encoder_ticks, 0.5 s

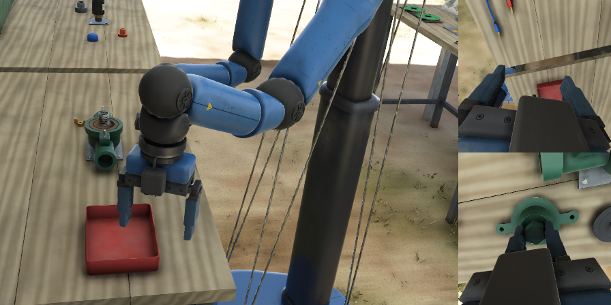R joints -23 -1 104 -7 -94 37, 445 -90 63, 20 -5 -98, -25 -97 0, 34. L joints 24 47 69 0 -114 28, 628 458 269, 3 1 -100, 78 -62 1, 94. Torso joints 803. Camera 910 1146 810, -44 -76 -48, -89 45 9
1785,2039,3235,1967,977,2465,34,2319,2583,2832,2048,748,2364,94,803

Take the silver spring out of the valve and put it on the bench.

1789,2040,3244,1969,968,2461,56,2320,2583,2832,2048,748,2364,94,803
